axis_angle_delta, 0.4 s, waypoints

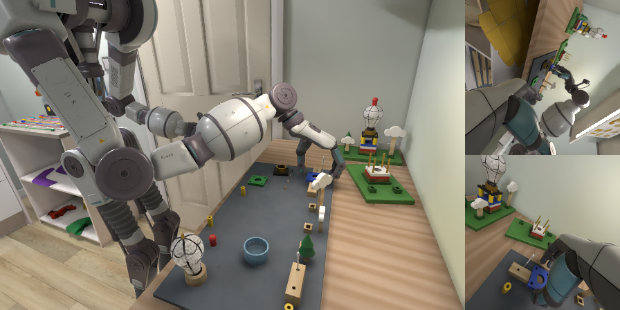R 693 15 53, 1 1 -100, 98 -19 1, 62, tips 21 16 153, 30 99 155, 6 99 154. L 319 127 146, 30 -72 62, -69 29 66, 119, tips 21 14 152, 30 -130 154, 6 -130 154. Base. Camera 632 -689 415, -26 88 -40, 96 25 -7

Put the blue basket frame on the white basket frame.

right position: -0.2 0.2 -1.3; rotation: -0.18 0.46 0.87 2.1; thumb: 0.0 -0.1 0.0; index: 0.0 -0.1 0.0; middle: 0.0 0.0 0.0
left thumb: 0.0 0.0 0.0
base: 0.0 0.0 0.0
